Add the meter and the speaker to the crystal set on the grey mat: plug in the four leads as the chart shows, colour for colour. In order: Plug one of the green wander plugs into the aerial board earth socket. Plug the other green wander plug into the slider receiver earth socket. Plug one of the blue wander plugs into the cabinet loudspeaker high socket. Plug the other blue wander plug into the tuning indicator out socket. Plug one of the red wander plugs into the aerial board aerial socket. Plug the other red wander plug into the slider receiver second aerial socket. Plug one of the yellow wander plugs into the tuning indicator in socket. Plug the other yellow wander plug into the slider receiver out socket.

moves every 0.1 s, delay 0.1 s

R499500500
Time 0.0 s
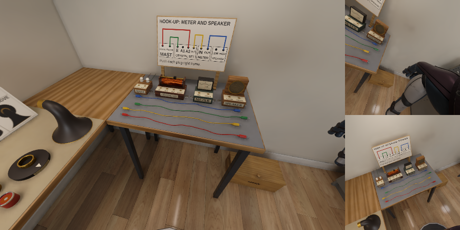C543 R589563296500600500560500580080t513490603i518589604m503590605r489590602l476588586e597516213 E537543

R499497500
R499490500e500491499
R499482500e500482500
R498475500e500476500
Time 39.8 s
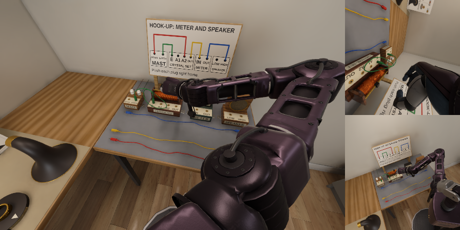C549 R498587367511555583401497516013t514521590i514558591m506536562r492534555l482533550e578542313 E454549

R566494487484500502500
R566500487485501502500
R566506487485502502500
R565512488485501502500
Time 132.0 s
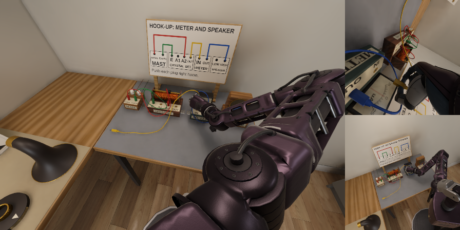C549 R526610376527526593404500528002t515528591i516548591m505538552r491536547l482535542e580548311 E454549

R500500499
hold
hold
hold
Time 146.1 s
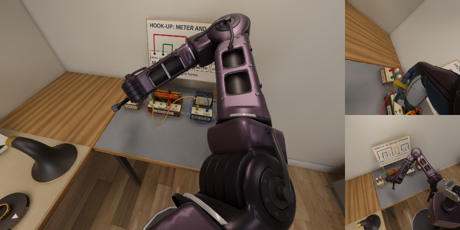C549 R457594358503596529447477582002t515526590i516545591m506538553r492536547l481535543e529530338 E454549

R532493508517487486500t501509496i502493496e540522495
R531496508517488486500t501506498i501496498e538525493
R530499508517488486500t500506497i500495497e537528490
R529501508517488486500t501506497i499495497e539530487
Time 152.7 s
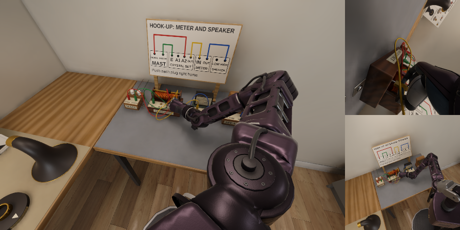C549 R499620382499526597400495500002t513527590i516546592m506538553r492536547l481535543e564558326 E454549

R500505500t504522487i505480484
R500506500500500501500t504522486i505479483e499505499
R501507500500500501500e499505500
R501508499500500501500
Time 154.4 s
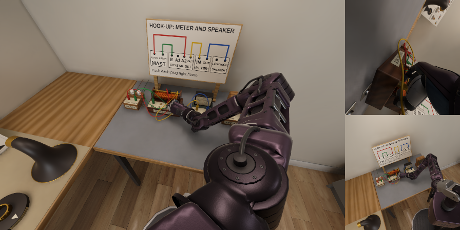C549 R499623381498526597400491501013t514521591i514558591m506537560r492534552l482534547e563560326 E454549

Ri500499500r500499503l501499503
Ri500499500
Rl500500501
hold
R499500500
hold
Rl501500501
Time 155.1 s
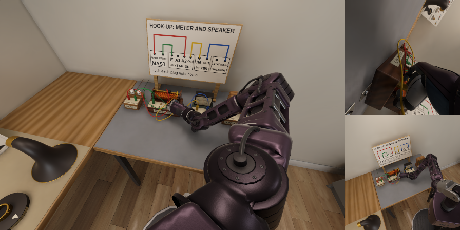C549 R499623381498526597400491501013t514521590i514558591m506537563r492533556l482533549e563560326 E454549

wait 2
R499497493
R499493487501500501500
R499490478
R499488472500499500500
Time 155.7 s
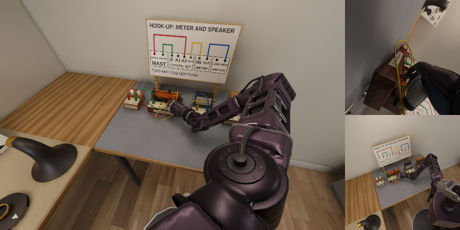C549 R499622378498525597400490501013t514521590i514558591m506537563r492533556l483533550e564559326 E454549

R498483468498495498500
R497477467496491497500
R496470470492486495500
R494465474490482494500
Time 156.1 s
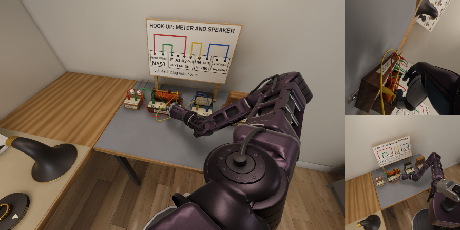C549 R498614365491529595400493493013t514521590i514558591m506537563r492533556l483533550e574553318 E454549

R494462476488479493500
R493461477488478493500
R493460477488477492500
R492459477488477492500
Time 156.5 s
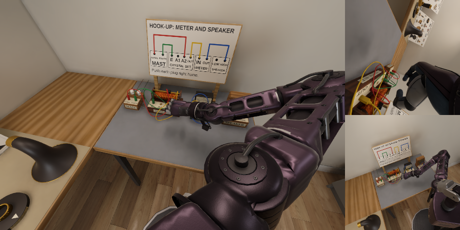C549 R496602357473543586405499470013t514521590i514558591m506537563r492533556l483533550e582546308 E454549

R492461478488478493500
R492465480489480493500
R493473485491485495500
R495482491494490497500
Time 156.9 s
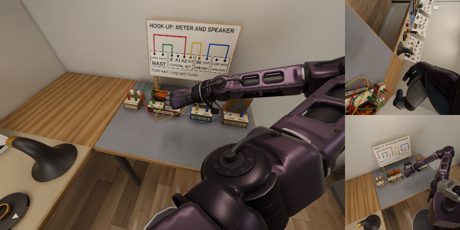C549 R492586346454561565419501441013t514521590i514558591m506537563r492533556l483533550e583531302 E454549

R497491496497495499500
R498496499
hold
hold
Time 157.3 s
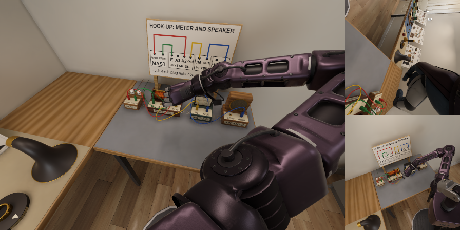C549 R492583344451564559423500436013t514521590i514558591m506537563r492533556l483533550e583531302 E454549

hold
hold
hold
hold
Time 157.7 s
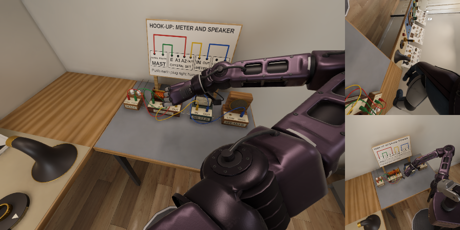C549 R491583344451564559423500436013t514521590i514558591m506537563r492533556l483533550e583531302 E454549

hold
hold
hold
hold
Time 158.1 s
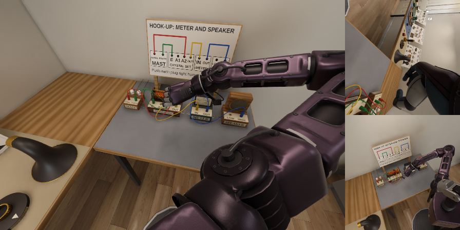C549 R491583344451564559423500436013t514521590i514558591m506537563r492533556l483533550e583531302 E454549

done
